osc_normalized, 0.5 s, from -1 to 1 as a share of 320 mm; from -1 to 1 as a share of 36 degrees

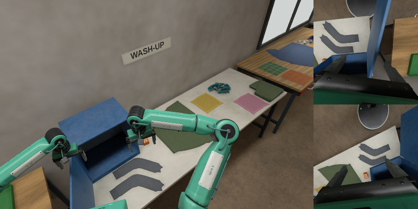R 451 -219 584, 0 0 -100, 0 100 0, 110. L 550 146 512, 0 0 -100, 0 100 0, 110. Base. Camera -109 -152 1326, 73 -21 -65, -35 -93 -8

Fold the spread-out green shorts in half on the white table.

[-0.001, -0.001, 0.000, 0.000, 0.000, 0.000, -1.00, 0.000, 0.000, 0.000, 0.000, 0.000, 0.000, -1.00, 0.150, -0.445, 0.066]
